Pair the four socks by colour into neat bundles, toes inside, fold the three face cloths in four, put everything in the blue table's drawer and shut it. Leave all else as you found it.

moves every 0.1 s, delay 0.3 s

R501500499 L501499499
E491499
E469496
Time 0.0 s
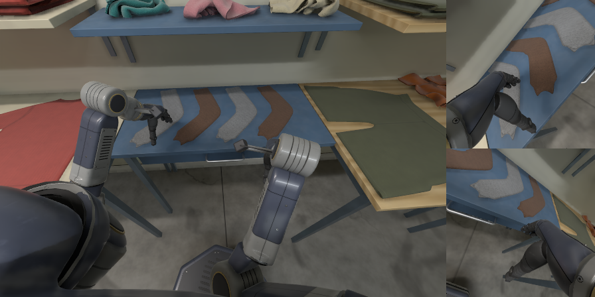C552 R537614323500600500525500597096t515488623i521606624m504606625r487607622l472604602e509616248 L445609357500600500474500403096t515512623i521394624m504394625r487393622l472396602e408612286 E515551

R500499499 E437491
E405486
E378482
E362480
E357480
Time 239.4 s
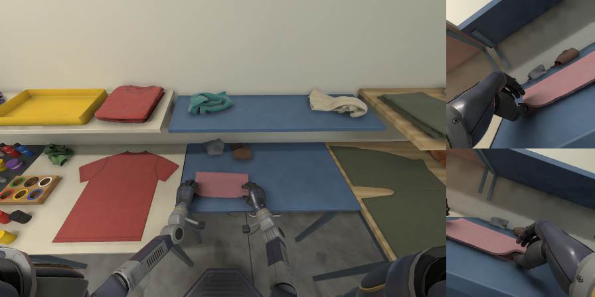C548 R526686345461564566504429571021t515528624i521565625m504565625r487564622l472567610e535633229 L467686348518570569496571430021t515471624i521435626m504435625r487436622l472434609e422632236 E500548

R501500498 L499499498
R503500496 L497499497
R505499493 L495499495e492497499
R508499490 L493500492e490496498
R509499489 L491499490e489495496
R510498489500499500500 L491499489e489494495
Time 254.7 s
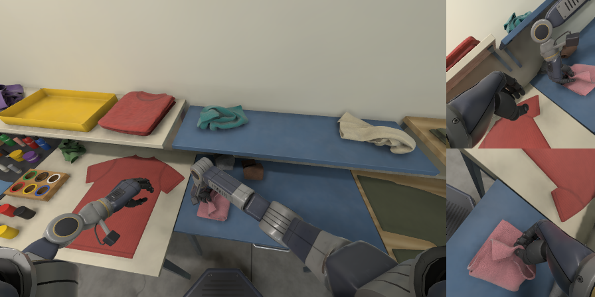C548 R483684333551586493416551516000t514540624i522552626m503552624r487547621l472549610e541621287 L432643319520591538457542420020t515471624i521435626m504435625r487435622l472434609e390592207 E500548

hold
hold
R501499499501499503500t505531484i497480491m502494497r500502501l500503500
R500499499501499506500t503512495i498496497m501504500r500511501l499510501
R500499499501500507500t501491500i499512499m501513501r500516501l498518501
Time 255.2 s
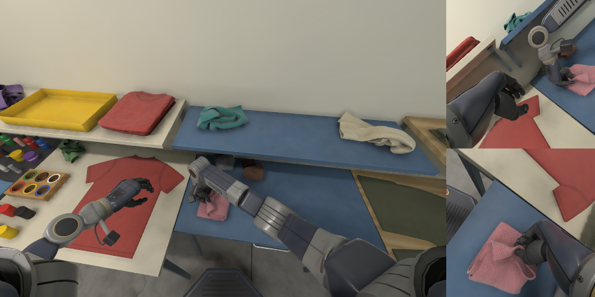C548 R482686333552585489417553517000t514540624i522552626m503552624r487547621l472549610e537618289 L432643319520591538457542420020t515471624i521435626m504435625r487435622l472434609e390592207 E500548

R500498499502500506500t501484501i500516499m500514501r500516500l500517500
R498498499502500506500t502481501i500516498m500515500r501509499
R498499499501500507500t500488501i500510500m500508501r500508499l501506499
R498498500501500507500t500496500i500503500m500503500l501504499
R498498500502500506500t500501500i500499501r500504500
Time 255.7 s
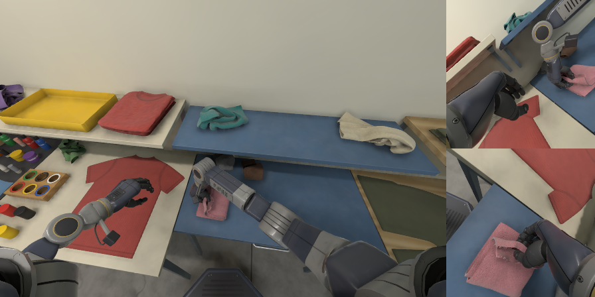C548 R481685333544589492412545517013t515534623i521562625m504563625r487562622l471565610e541621287 L432643319520591538457542420020t515471624i521435626m504435625r487435622l472434609e390592207 E500548

R497498500502500506500
R496499499501500507500m500499500
R496499499501500507500
R496498500501500506500
R495498500501500506500
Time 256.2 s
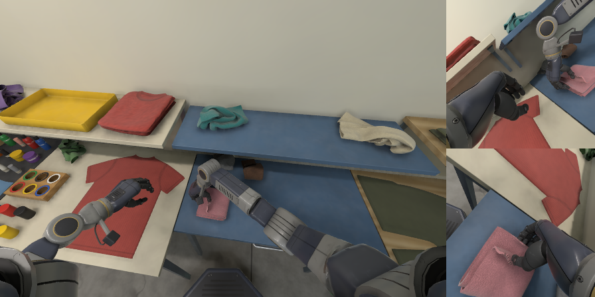C548 R479685334532595494407532518031t515524624i521570626m504570625r488570621l473572609e544624283 L432643319520591538457542420020t515471624i521435626m504435625r487435622l472434609e390592207 E500548

R493499501502500507500
R492499501502500507500
R492498501501500507500
R491499500501500506500
R492500500501500506500
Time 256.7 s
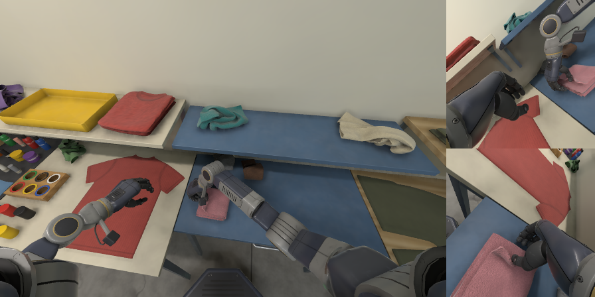C548 R475685334519598497404520519030t515524624i521570626m504569625r488570621l473572609e546626281 L432643319520591538457542420020t515471624i521435626m504435625r487435622l472434609e390592207 E500548

R495499500501500504500
hold
hold
hold
R501497499501500501500
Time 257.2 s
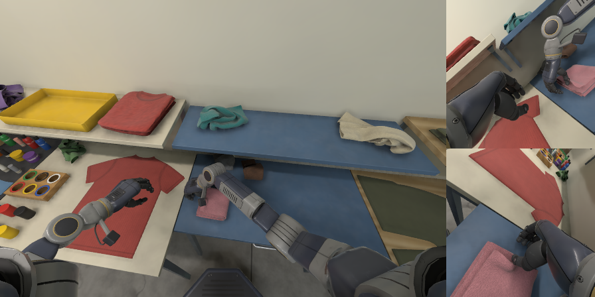C548 R470684335510599498402510519030t515524624i521570626m504569625r488570621l473572609e546626280 L432643319520591538457542420020t515471624i521435626m504435625r487435622l472434609e390592207 E500548

R500493498503500502500
R499487497506500503500
R499482496507500504500
R500481496506500505500
R502482496505500506500
R504485495504500506500
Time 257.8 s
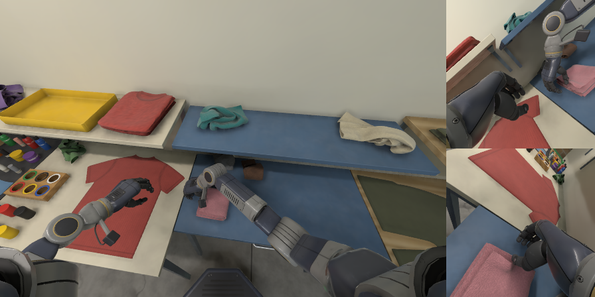C548 R470681335507600503402507519030t515524624i521570626m504569625r488570621l473572609e547628277 L432643319520591537457542420020t515471624i521435626m504435625r487435622l472434609e390592207 E500548

R506488494502501506500
R510489494501502506500
R513490493501503506500
R517491492501503506500
R520491491501504506500
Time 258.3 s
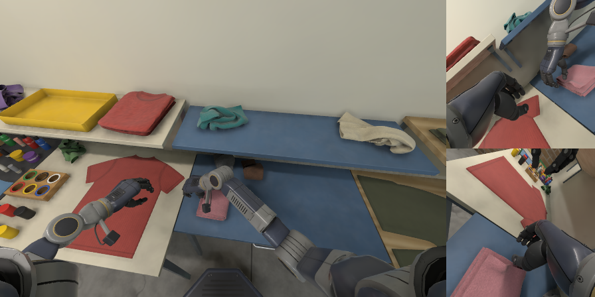C548 R470673333497599512402494520030t515524624i521570626m504569625r488570621l473572609e551632270 L432643319520591538457542420020t515471624i521435626m504435625r487435622l472434609e390592207 E500548

R523492490502505505500
R526493489502505504500
R529495489501505504500
R530496489501506504500
R530497489501506504500
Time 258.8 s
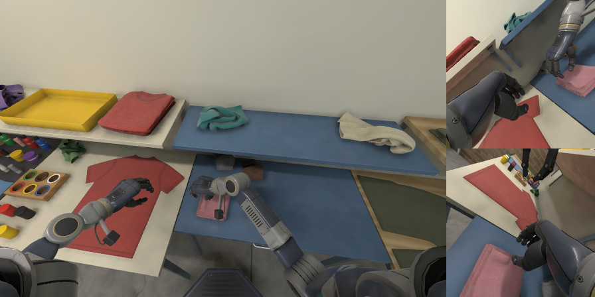C548 R479668329486598515405483527030t515524624i521570626m504569625r488570621l473572609e556636255 L431643319520591538457542420020t515471624i521435626m504435625r487435622l472434609e390592207 E500548

R527498489501505503500
R520499492501504502500
R513500495
hold
hold
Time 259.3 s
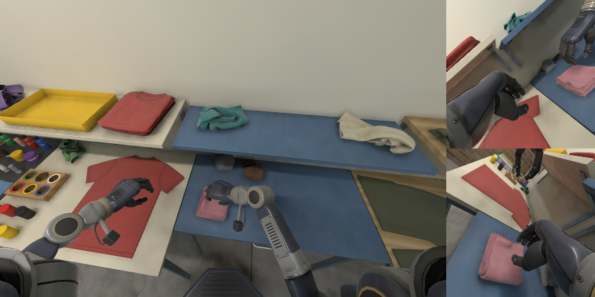C548 R495665323481596519410475536030t515524624i521570626m504569625r488570621l473572609e555637236 L431643319520591538457542420020t515471624i521435626m504435625r487435622l472434609e390592207 E500548

R501500499
hold
hold
hold
Le505507498
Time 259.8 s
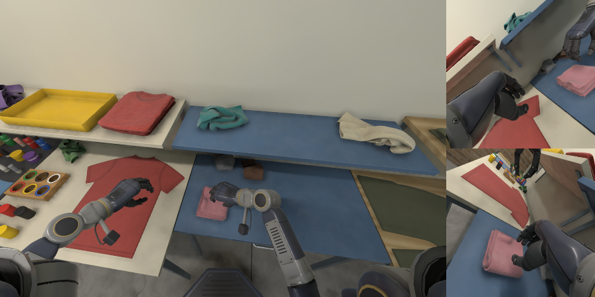C548 R498665322480596520411474538030t515524624i521570626m504569625r488570621l473572609e555636233 L431643320520591538457542420020t515471624i521435626m504435625r487435622l472434609e390592207 E500548

Le515519494
Le523528492
Le527531494
Le530531496
Le531530499
Le532529502
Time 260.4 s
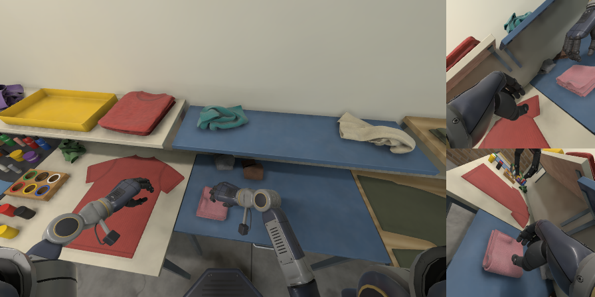C548 R498665322481596520411474538030t515524624i521570626m504569625r488570621l473572609e555636233 L431643320520590538457543420020t515471624i521435626m504435625r487435622l472434609e396600205 E500548

Le533528505
Le534526508
Le534525510
Le534523513
Le534520515
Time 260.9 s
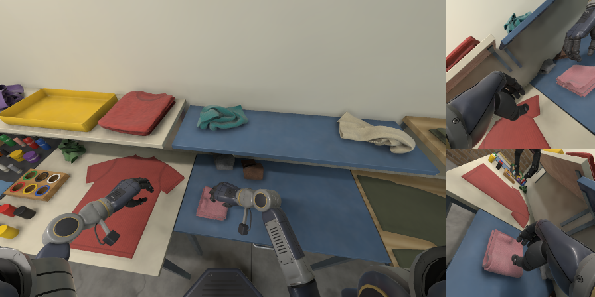C548 R498665322481596520411474538030t515524624i521570626m504569625r488570621l473572609e555636233 L431643320520590538457543420020t515471624i521435626m504435625r487435622l472434609e413616204 E500548

Le533518517
Le531516519
Le529513520
L501500498e527510520
Le524508519
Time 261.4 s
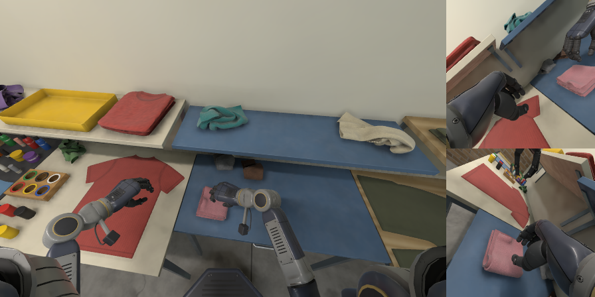C548 R498665322480596520411474538030t515524624i521570626m504569625r488570621l473572609e555636233 L431643320520590538457543420020t515471624i521435626m504435625r487435622l472434609e433628211 E500548

L501499499e520507518
Le516505516
Le513503514
Le511502512
Le510502511
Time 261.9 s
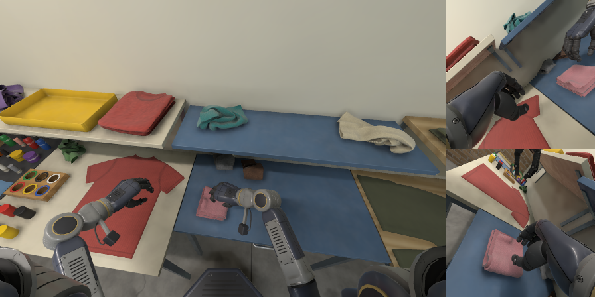C548 R498665322480596520411474538030t515524624i521570626m504569625r488570621l473572609e554636233 L431643320520590538457543420020t515471624i521435626m504435625r487435622l472434609e447634221 E500548

hold
Le507501509
hold
Le506500508
hold
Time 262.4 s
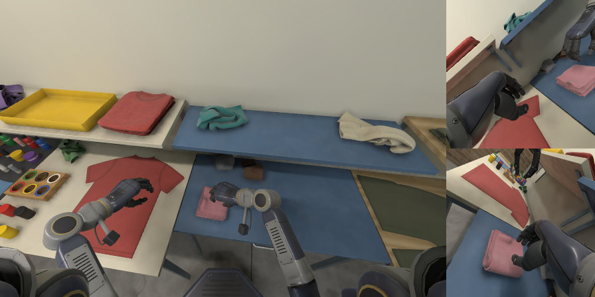C548 R498665322480596520411474538030t515524624i521570626m504569625r488570621l473572609e554636233 L431643319520591538457542420020t515471624i521435626m504435625r487435622l472434609e453635226 E500548

Le505500507
hold
Le504500507
Rt500496500i500504500m500505500r500505500l500505500 L501499499500501499500t500504500i500496500m500496500r500495500l500495500
R503499499500501501500t500495500i500505500 L500495498501501499500t500508500i500493500m500493500r500492500l500492500
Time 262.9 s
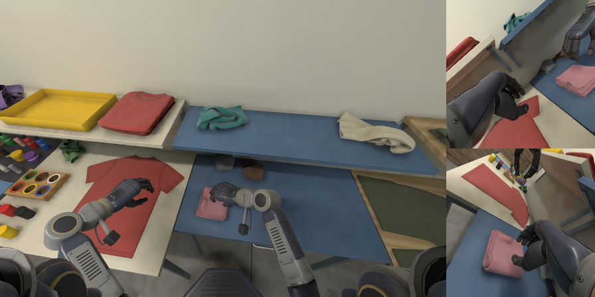C548 R498665322480596520411474538030t515524624i521570626m504569625r488570621l473572609e554636233 L431643319519591538457542420020t515471624i521435626m504435625r487435622l472434609e456636230 E500548

R505498497 L501490498502502499500t500507500
R510497495500502501500 L502482498504504498500
R514496493500503502500 L503475498505506497500
R517495492501504503500 L504469497506508496500
R520495491501505503500 L504465498507508495500
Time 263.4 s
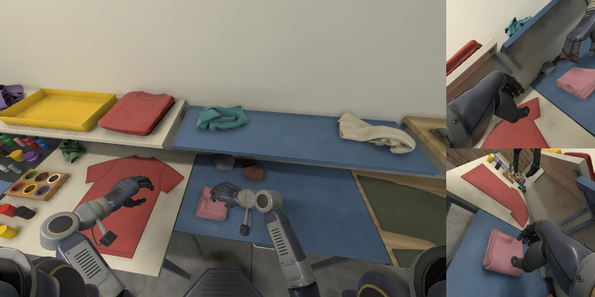C548 R499665322480596520412473539039t515520624i521574626m504574625r488575621l472576609e554636232 L432640319522589539456545422033t515477624i521429626m504429625r487428622l472426610e457636233 E500548

R522495490500506503500 L504463498507508495500
R523494490500506503500 L505464498506509495500
R523493490500505503500e488494484 L506465498504509496500
R523494491500506503500 L506465499503508497500e478498521
R524494490500506503500 L506462501502508498500
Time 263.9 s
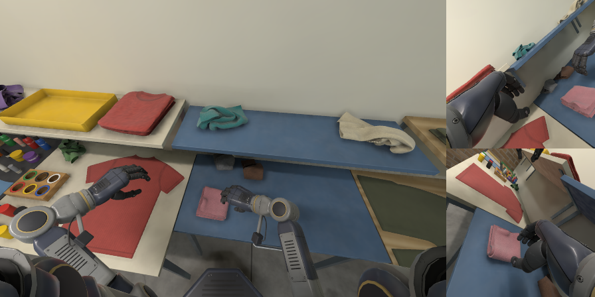C548 R510662317476594523418468547040t515520624i521574626m504574625r488575621l472576609e551634222 L434621319535582545449557436035t515478624i521429626m504428625r487427622l472426609e451637242 E500548

R525493489500506503500 L507460502502508498500
R527492489499507504500 L509458506502508498500
R528492489499507504500 L509457510502508498500e469487528
R529491489500507503500 L510460513501508498500e467484525
R528491489500508503500 L510465515501507498500e471484522
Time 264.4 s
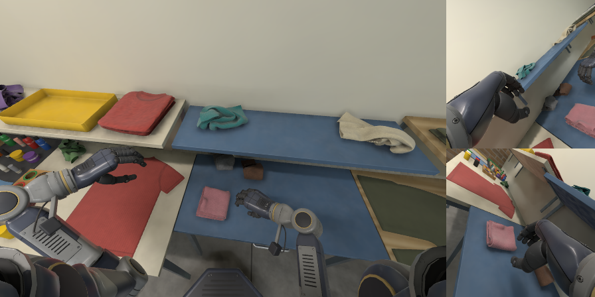C548 R523659312473593526426463556040t515520624i521574626m504574625r488575621l472576609e545631214 L438601320546578543443563447035t515478624i521429626m504428625r487427622l472426609e438635256 E500548

R527492489500508503500 L512473516501506498500e477486518
R527492490501508503500 L513481517501506499500e486488516
R526492491501508502500 L514490520501505500500
R525491491501509501500e498496493 L516497523501505500500
R525491491501509501500e502495490 L518499527501505500500
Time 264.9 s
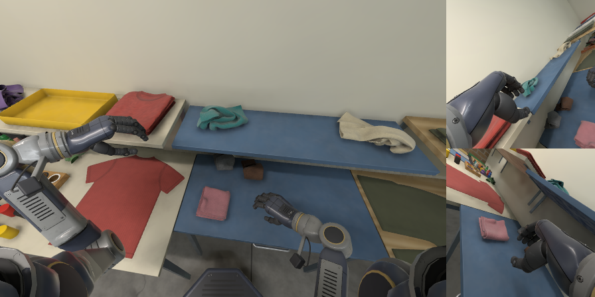C548 R537654307472591530436459565040t515520624i521574626m504574625r488575621l472576609e538628209 L443583327553576537438565456035t515478624i521429626m504428625r487427622l472426609e422627269 E500548

R525491491501509501500e501495491 L520499530501505500500
R524491492501509501500e498496495 L522500532500504500500
R522492493501509501500e498497495 L522500534500503500500
R520492494502508501500e501496493 L522499533501503500500
R516493495502507501500 L522500530
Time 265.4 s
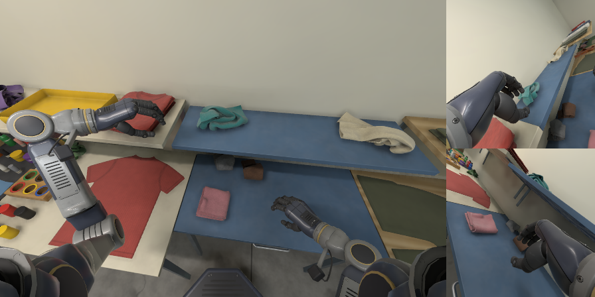C548 R552649303475589537451455575040t515520624i521574626m504574625r488575621l472576609e536625206 L453581343557576531434565463035t515478624i521429626m504428625r487427622l472426609e421622278 E500548

R513494496501506500500 L522503527
R512495497501505500500 L521506525
R510496497501505501500 L521512523
R508496497502504501500e501498495 L521518522
R506496498502503500500e504497493 L519520519
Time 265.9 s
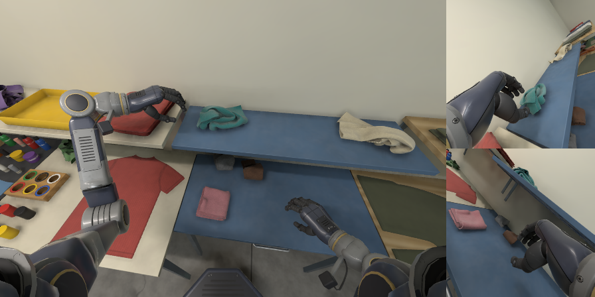C548 R561645300479588543462452579040t515520624i521574626m504574625r488575621l472576609e535623203 L466582360558576529432565466035t515478624i521429626m504428625r487427622l472426609e424616288 E500548

R504498498501502500500e504497494 L516519515
R503499499 L512514509
R501499499500501500500 L507508505
R500499499 L503503502
hold
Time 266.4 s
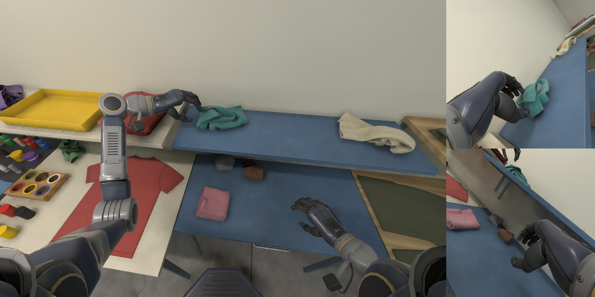C548 R565643300481587546468450580040t515520624i521574626m504574625r488575621l472576609e535622201 L476591372558576529432565466035t515478624i521429626m504428625r487427622l472426609e429616290 E500548

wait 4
L500499498
hold
hold
hold
L500499500
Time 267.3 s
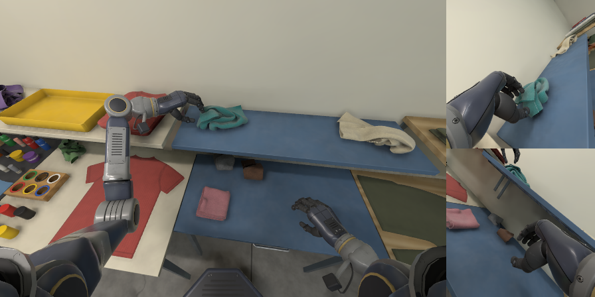C548 R565643300481587546468450581040t515520624i521574626m504574625r488575621l472576609e535622201 L477593373558576530432565466035t515478624i521429626m504428625r487427622l472426609e430617290 E500548

L501500503
L503501506
L504501508
L505500507
L507499506
L509500505
L511500503
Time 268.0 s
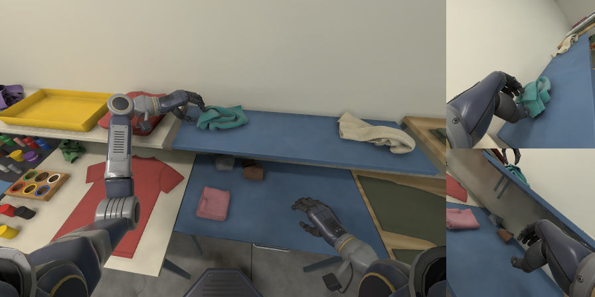C548 R565643300481587546468450581040t515520624i521574626m504574625r488575621l472576609e535622201 L478593375558576530432565466035t515478624i521429626m504428625r487427622l472426609e431616292 E500548

L511499501
L511499500500500499500
L509499499
L506499499
hold
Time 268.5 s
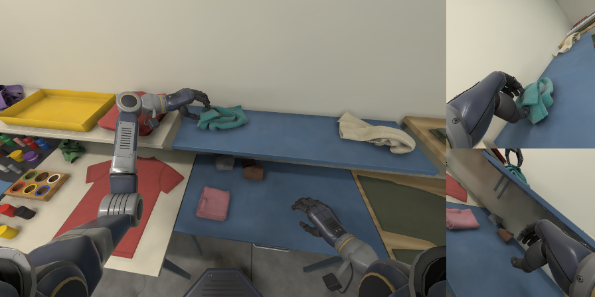C548 R565643300481587546468450581040t515520624i521574626m504574625r488575621l472576609e535622201 L482594378558576530432565466035t515478624i521429626m504428625r487427622l472426609e432614293 E500548

hold
hold
L499500497t500494500i500506500m500505500r500505500l500505500
hold
L499500497t500494500i500506500m500505500r500505500
L499500496t500495500i500506500m500505500r500506500l500505500
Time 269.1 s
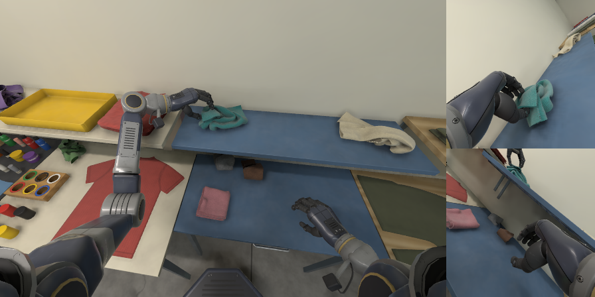C548 R565643300481587546468450581040t515520624i521574626m504574625r488575621l472576609e535622201 L485593378559575529433566466035t515478624i521429626m504428625r487427622l472426609e434614294 E500548

L498500496500500501500t500496500i500506500m500505500l500505500
L498500497t500496500i500506500m500505500r500506500l500506500
L499501497t500496500i500506500m500505500r500506500l501506500
L499501497t500496500i500506500m500505500r500506500l501506500
L499500497t500495500i500506500m500505500r500506500l500506500
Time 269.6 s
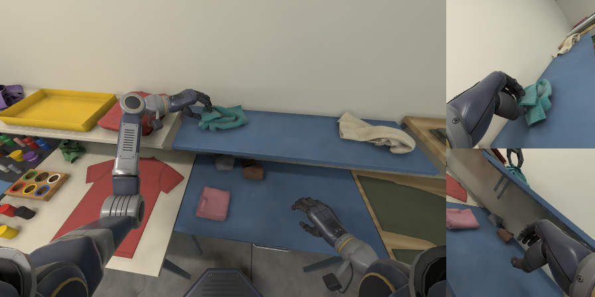C548 R565643300481587546468450581040t515520624i521574626m504574625r488575621l472576609e535622201 L485594377559576529433566466018t515470624i521438626m504436625r487436622l472434610e433615293 E500548

L499500497t500495500i500507499m500505500r500506500l500506500
L498500496t500495500i500507499m500505500r500506500l500506500
L498500496t500495500i500506499m500505500r500506500l500506500
Lt500494500i500506499m500505500r500506500l500506500
Lt500492499m500506499
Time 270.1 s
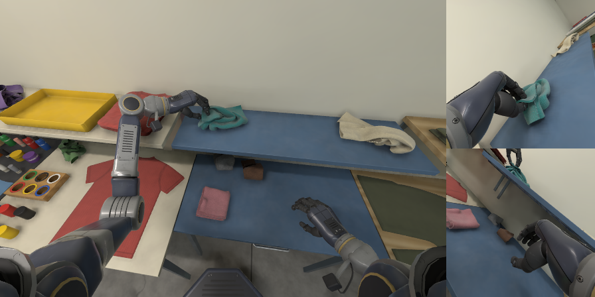C548 R565643300481587546468450581040t515520624i521574626m504574625r488575621l472576609e535622201 L484594376558576529432565466004t515464625i521446626m504444625r487445622l472443610e433616292 E500548

Lt500496499m500507499r500503499
Lt502481493i498511496m501505497
Lt503467485i497519492m501508495
Lt505456476i497525488m502510493
hold
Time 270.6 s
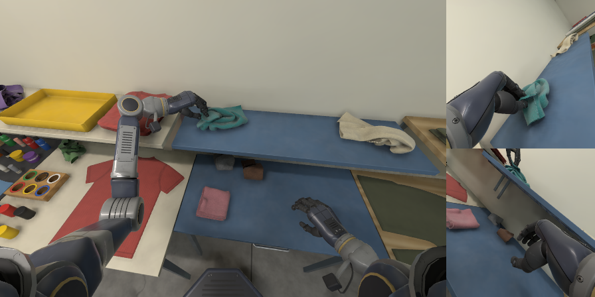C548 R565643300481587546468450581040t515520624i521574626m504574625r488575621l472576609e535622201 L484595376558576529432565466000t515463626i522448626m503449626r487452622l472450610e433616291 E500548

hold
hold
hold
hold
hold
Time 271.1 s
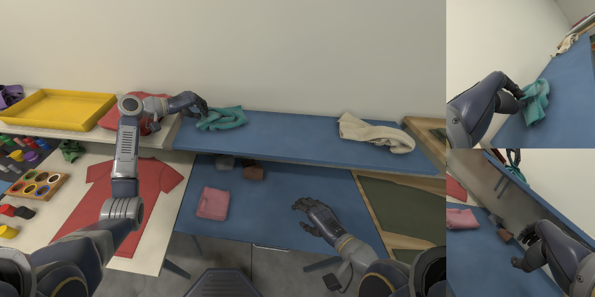C548 R565643300481587546468450581040t515520624i521574626m504574625r488575621l472576609e535622201 L484595376558576529432565466000t516461625i522450626m507448626r487453621l472450610e433616291 E500548

L501496499
L501492499
L501486498
L501480497
L501475496500500501500
L501473495
L501473492499500502500
L501472490499500502500
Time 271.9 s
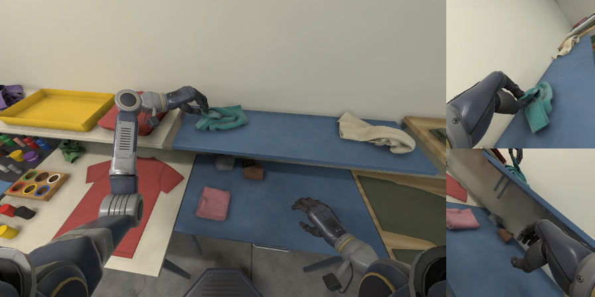C548 R565643300481587546468450581040t515520624i521574626m504574625r488575621l472576609e535622201 L484589375558576529432565466000t516461625i522450626m508448626r487453621l472450610e432614294 E500548

L501472486499500502500e492486509
L500474482498500503500
L499477479498500503500
L498479478499500502500
L498484478
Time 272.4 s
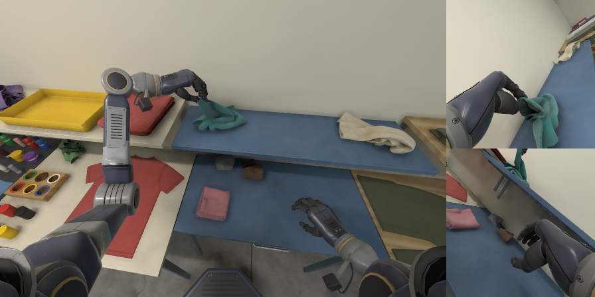C548 R565643300481587546468450581040t515520624i521574626m504574625r488575621l472576609e535622201 L484574371556578528430562465000t516461625i522450626m508448626r487453621l472450610e430607299 E500548

L498488478499500501500
L497490476499498501500
L496491474500497501500
L495492472500496501500
L495493471499496501500
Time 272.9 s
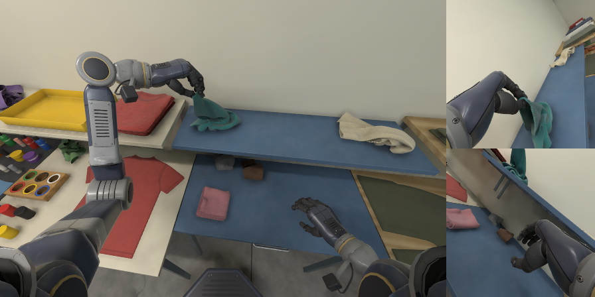C548 R565643300481587546468450581040t515520624i521574626m504574625r488575621l472576609e535622201 L483565359552581527428559463000t516461625i522450626m508448626r487453621l472450610e427604300 E500548

L495495472499495500500
L496497476500496500500
L497499483500497500500
L498499489
L499499494
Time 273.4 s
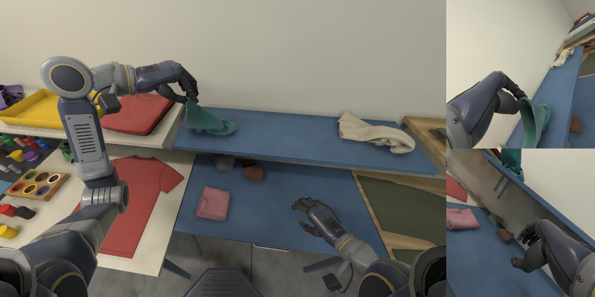C548 R565643300481587546468450581040t515520624i521574626m504574625r488575621l472576609e535622201 L481561345549582530431558457000t516461625i522450626m508448626r487453621l472451610e424606298 E500548

L500499497500500501500
hold
hold
hold
hold
